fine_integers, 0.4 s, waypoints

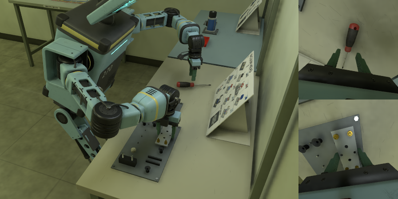R 448 -172 28, 0 1 -100, 100 0 0, 56. L 455 299 70, 0 0 -100, -44 90 0, 48. Base. Camera 694 -1068 856, -28 77 -57, 94 35 1
44809,-17223,2787,-22096,-22196,-43,5560,45456,29883,6991,-7033,30597,-39,4810,0,0,0

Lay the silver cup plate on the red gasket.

44804,-17229,3282,-22126,-22193,-241,4569,45456,29883,6987,-7034,30596,-40,4810,14,1,-3
